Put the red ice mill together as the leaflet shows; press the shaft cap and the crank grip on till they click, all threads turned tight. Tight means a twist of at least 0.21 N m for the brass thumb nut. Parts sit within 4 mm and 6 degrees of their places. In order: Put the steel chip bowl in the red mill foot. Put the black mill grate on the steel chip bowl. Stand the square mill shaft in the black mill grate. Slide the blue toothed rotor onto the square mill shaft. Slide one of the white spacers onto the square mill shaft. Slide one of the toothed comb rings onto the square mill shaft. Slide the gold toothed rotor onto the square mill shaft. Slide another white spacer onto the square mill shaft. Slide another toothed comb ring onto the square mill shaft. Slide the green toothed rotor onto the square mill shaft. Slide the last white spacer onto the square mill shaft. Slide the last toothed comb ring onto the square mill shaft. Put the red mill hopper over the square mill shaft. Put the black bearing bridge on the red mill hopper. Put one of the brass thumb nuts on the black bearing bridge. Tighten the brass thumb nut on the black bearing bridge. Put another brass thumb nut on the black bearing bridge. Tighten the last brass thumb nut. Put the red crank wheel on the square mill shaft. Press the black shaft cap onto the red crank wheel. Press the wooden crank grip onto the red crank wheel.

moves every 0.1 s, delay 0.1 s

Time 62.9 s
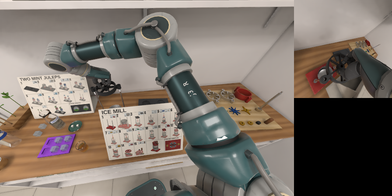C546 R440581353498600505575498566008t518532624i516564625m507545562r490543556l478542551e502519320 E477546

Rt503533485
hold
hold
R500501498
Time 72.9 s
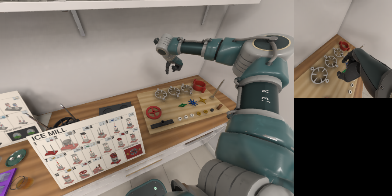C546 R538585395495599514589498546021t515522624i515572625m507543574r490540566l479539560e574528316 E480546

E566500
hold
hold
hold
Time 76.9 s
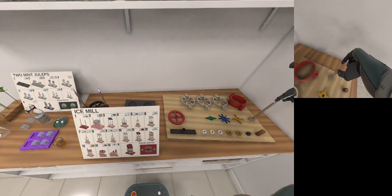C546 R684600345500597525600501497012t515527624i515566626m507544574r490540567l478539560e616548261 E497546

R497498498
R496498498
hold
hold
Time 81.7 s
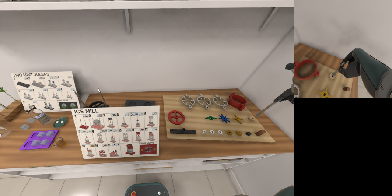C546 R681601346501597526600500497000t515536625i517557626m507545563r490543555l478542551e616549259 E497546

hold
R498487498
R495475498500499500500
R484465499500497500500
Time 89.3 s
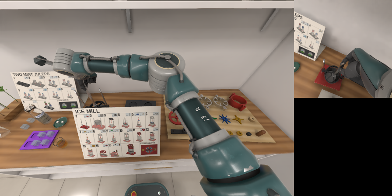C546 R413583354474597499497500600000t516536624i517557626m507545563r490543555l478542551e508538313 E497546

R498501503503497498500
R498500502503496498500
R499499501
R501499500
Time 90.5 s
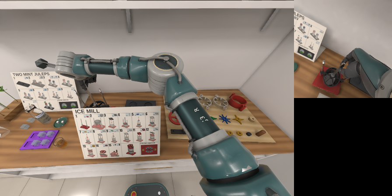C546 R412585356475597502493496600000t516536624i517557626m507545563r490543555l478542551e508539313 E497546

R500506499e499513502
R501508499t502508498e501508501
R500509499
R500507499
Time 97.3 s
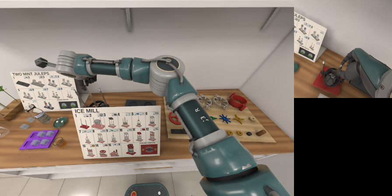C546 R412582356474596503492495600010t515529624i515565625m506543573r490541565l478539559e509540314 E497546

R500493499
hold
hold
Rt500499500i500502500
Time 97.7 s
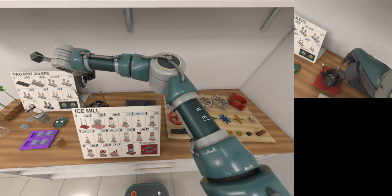C546 R412579356474596503492495600010t515529624i515565625m506543574r490540566l479539559e509539314 E497546

Rt499490502i499512502
Rt499476502i499526502
Rt500466499i500533499
Rt501469497i501527496
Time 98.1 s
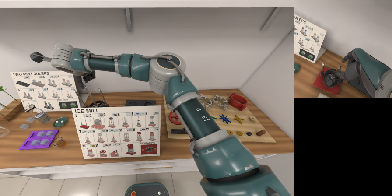C546 R412579356474596503492495600027t514519626i514578628m506543574r490540566l479539559e509539314 E497546

hold
hold
hold
Ri500501500
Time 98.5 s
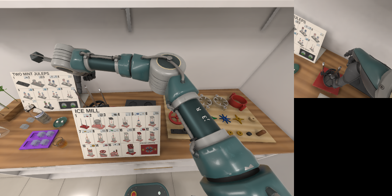C546 R412579356474596503492495600070t515489623i515605624m506543574r490540566l479539559e509539314 E497546

hold
hold
hold
R508493498t500510502i500495502
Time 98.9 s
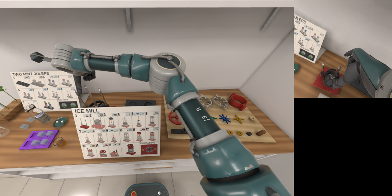C546 R412579356474596503492495600072t515488623i515606624m506543574r490540566l479539559e509539314 E497546

R517485498t500515501i500489502
R531479499t500515499i500489502
R540479500500499500500t500510494i500489498e539488507
R548485503500499499500t500510488i500490492e546491507
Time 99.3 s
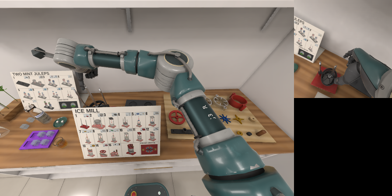C546 R418574355474596503492495600052t515502624i515595626m506543574r490540566l479539559e515536315 E497546

R552494505500498499500t501511484i500490487e549497506
R553505507500498498500t500506490i501489484e551505504
R553511509500498498500t500505493i500496492e550510502
R553514509500498498500i501496495e550511499
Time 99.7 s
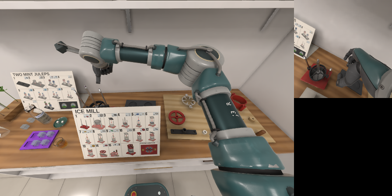C546 R439572358475597503490495599032t516515609i516580613m506543574r490540566l479539559e535535318 E497546

R553515509500498498500t500501500i499500500e549512496
R554515509500498498500t500504499i501495497m500500497r500500497l500500498e550511492
R553515509499498498500t500501500i500501500m499500500r500500499l500500501e549511489
R553514509500498498500t500504499i500498499m500500499l500499500e546511487
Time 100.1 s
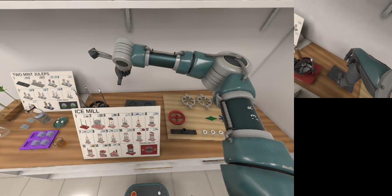C546 R461578362477597502487495599028t516517607i516577608m506543574r490540566l479539559e556539316 E497546

R553515508500498498500t500499500i500501500m500500502r500500502l500500501e543512485
R553515508500498498500i500499500r500500501e543512482
R553515507500498499500m500500501e540511480
R553515507500498499500
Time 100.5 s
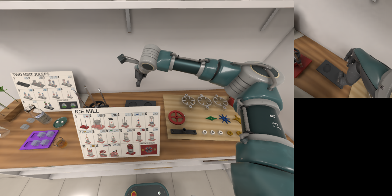C546 R483584366479598501484496599026t516519607i516576607m506543574r490540566l479539559e574544310 E497546

R553515506500498498500
R553515506500498498500
R553515505
R554515503500498499500e530507472
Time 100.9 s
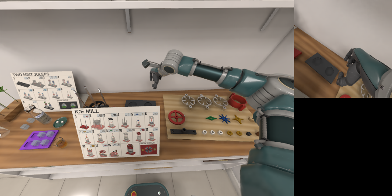C546 R505591369481598500481496598026t516518607i516576608m506543574r490540566l479539559e589549301 E497546

R554515500500498498500
R554516496500498498500
R553517493500498498500
R552517490
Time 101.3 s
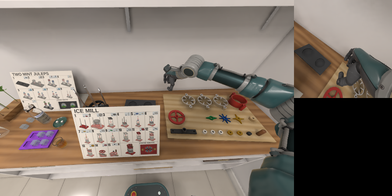C546 R528596370483599500478497598026t516518607i516576608m506543574r490540566l479539559e601551289 E497546

R551516487501498499500e523504465
R551517484501498498500
R551518481500498498500
R550519479
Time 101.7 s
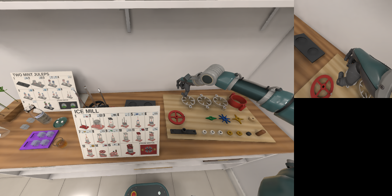C546 R549604365485599500475496597026t516518607i516576608m506543574r490540566l479539559e611554274 E497546

R549518479500498499500
R549518481501498498500
R549519482500498498500
R550519484500498498500
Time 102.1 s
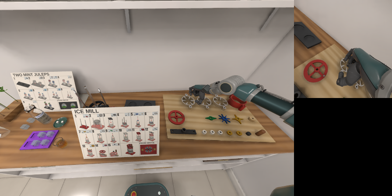C546 R570612357486599500473496596026t516518607i516576608m506543574r490540566l479539559e617556260 E497546

R551519486500498498500
R551520488500498498500
R550520489500498499500
R551521491501498499500
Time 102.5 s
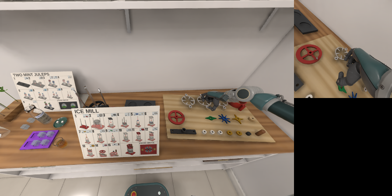C546 R591621352489599499470497595026t516518607i516576608m506543574r490540566l479539559e619556251 E497546

R551521494501498498500
R551521495500498498500
R550521496500498498500
R549523495501498498500
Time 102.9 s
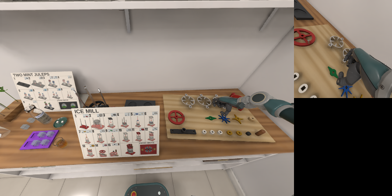C546 R613630350490600499468497595026t516518607i516576608m506543574r490540566l479539559e619557251 E497546

R545525495501498498500e495509520
R534528496e493511523
R521530498500499499500
R509530497
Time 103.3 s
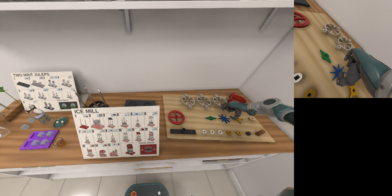C546 R632640349492600500465497594026t516518607i516576608m506543574r490540566l479539559e617561258 E497546

R502523497
R499513498
hold
hold
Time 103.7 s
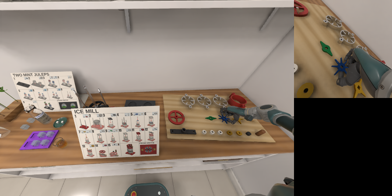C546 R634650348492600499465498594026t516518607i516576608m506543574r490540566l479539559e615566262 E497546

hold
hold
hold
hold
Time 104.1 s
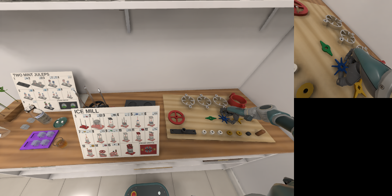C546 R634651348493600499465498594026t516518607i516576608m506543574r490540566l479539559e615566263 E497546

hold
hold
R497497498
hold
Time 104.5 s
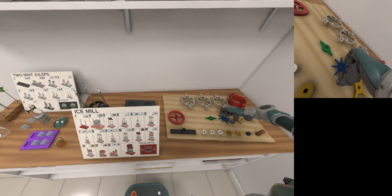C546 R634651348493600499465498594026t516518607i516576608m506543574r490540566l479539559e615566263 E497546

hold
hold
R499503500501500500500
R500507501501499499500
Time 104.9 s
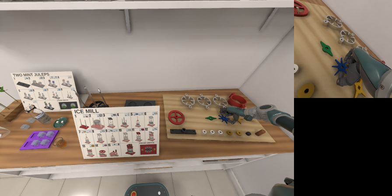C546 R634650348493600499465498594026t516518607i516576608m506543574r490540566l479539559e615566262 E497546

R500508500
R499507500501500500500
hold
hold
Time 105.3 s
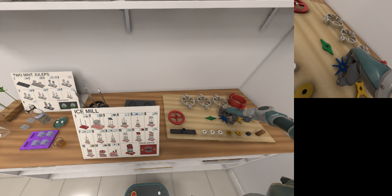C546 R634653348493600500464497593026t516518607i516576608m506543574r490540566l479539559e614568264 E497546

hold
Rt500503500i500497500e499507501
Rt501505500i501495500
R499500498i501495500
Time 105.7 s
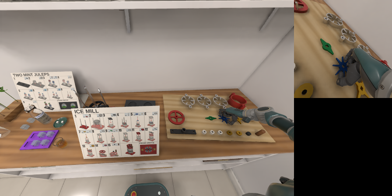C546 R634654349493600501464497593026t516518607i516575608m506543574r490540566l479539559e614568263 E497546

Ri501495500
R498499499i500495500
Ri500495500
Rt500497500i501494500
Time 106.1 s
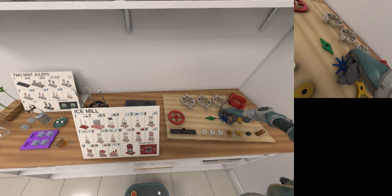C546 R635654348493600501464497593020t517522607i517570608m506543574r490540566l479539559e614569263 E497546

hold
Ri501494499
Ri501494499
hold
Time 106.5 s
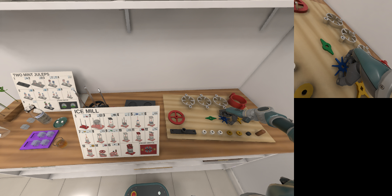C546 R634654348493600501464497593021t517518607i518566609m506543574r490540566l479539559e614569263 E497546

Rt500501499i501494499
Ri500494499
Ri500494499
Ri501493499
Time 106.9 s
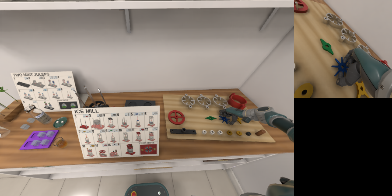C546 R635654348493600501464497593021t516518607i518565609m506543574r490540566l479539559e614569263 E497546

Ri501493499
hold
Ri501492498
hold
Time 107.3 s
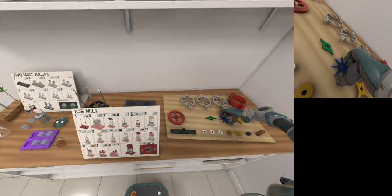C546 R635653349493600501464496593021t516517607i518564610m506543574r490540566l479539559e614569263 E497546

hold
Ri501492498
hold
hold
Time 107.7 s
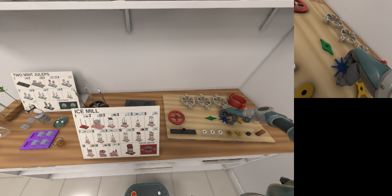C546 R635653349493600501464496593021t516517607i518563610m506543574r490540566l479539559e614569263 E497546

Ri501492498
hold
Rt500503499i501495497
Rt500506498i501493495m500500498r500500498l500500499
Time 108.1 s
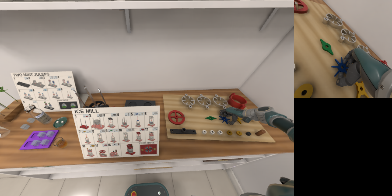C546 R635653349493600501464496593021t516517607i518563610m506543574r490540566l479539559e614569263 E497546

Rt500508497i501490494m500500497r500500497l501500497
Rt500508498m500500497r500500497
Ri502488495m500500497r500500497l501501497
R498501499m500500497r500500497
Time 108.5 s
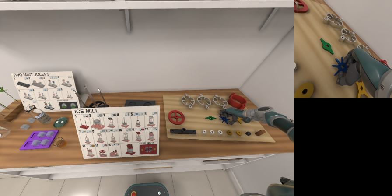C546 R635653348493600501464497593020t517520608i517565610m506543572r490540563l479539557e614569263 E497546

Rt500506497m500500497r500500497l500500498
Rm500500497r500500497l500500498e499507502
R498502499
Rm500500497r500501497l500501498
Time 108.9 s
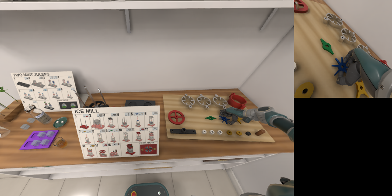C546 R635653349493600501464497593019t517520608i517565610m506544568r490540560l479540554e614569263 E497546

hold
Rt500506497m500500497l500501498
R498500499
R498496499m500501498r499501499l500501499
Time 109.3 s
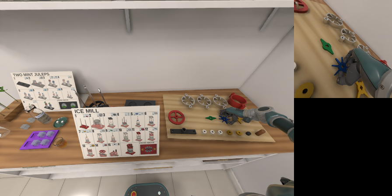C546 R635653349493600501464497593019t517520608i517565610m506544565r490541557l478541552e614569263 E497546

R498489499
R498482499
R499478499t500507496i503486493r500502499
R499480499
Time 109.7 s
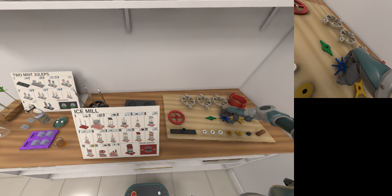C546 R634650348493600501464497593019t517521609i517566611m506544563r490542556l478542551e615567261 E497546

R499486500
hold
R498498499
hold
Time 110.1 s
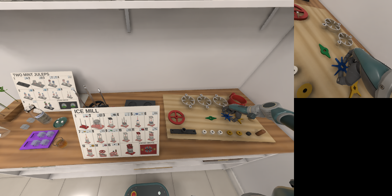C546 R634645348493600501464497593019t517521608i518566611m506545563r490543556l478542551e616565259 E497546

hold
hold
R499488499
R496476499500499500500
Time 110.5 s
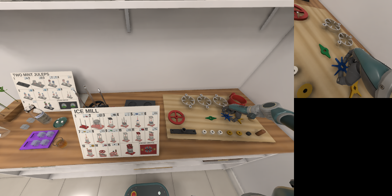C546 R634645348493600501464497593019t517521608i518566611m506545563r490543556l478542551e616565259 E497546

R485465502500496499500
R470463504500493499500
R457468508500490500500
R449475509499488500500
